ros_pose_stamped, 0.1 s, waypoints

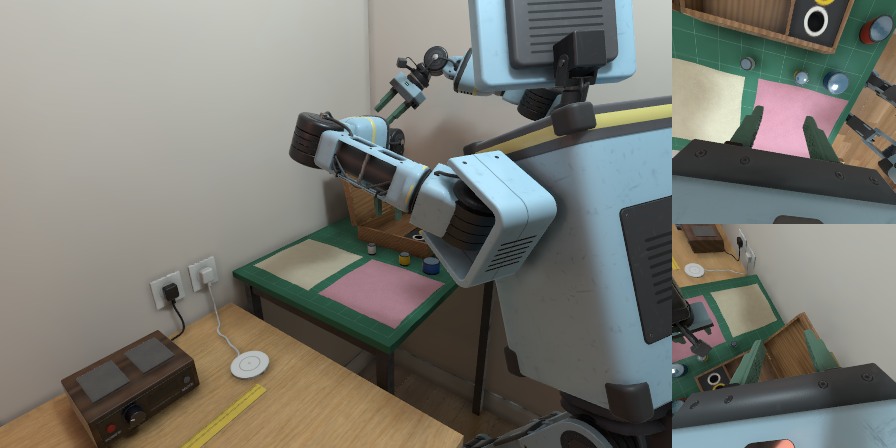R 654 84 1280, 32 67 -67, 86 9 50, 56. L 482 169 1022, 0 0 -100, -90 -45 0, 56. Base. Camera -421 674 1411, 87 -33 -37, -38 -92 -6
right_pose: {position: {x: 0.6541, y: 0.0841, z: 1.2803}, orientation: {x: -0.543, y: -0.736, z: -0.398, w: 0.075}}
right_gripper: {position: 0.0560}
left_pose: {position: {x: 0.4823, y: 0.1690, z: 1.0220}, orientation: {x: -0.850, y: 0.526, z: -0.001, w: 0.000}}
left_gripper: {position: 0.0564}
base: {forward: 0.0000, left: 0.0000, turn_left: 0.000}

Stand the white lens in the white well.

right_pose: {position: {x: 0.6531, y: 0.0847, z: 1.2806}, orientation: {x: -0.543, y: -0.735, z: -0.399, w: 0.076}}
left_pose: {position: {x: 0.4817, y: 0.1700, z: 1.0220}, orientation: {x: -0.848, y: 0.530, z: 0.000, w: 0.001}}
base: {forward: 0.0018, left: -0.0004, turn_left: -0.008}
